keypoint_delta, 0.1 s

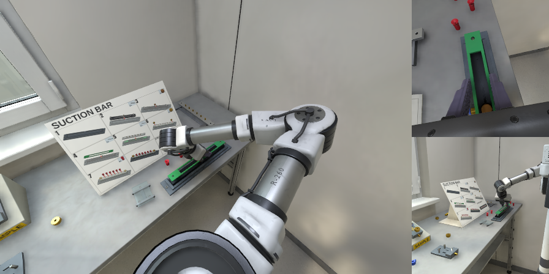R -3 537 439, 48 77 43, 68 -1 -74, 31. Base. Head -9 46. Camera 598, 0 72 70, 100 0 0

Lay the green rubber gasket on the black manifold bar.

R500506500521500478480500522 B500500500
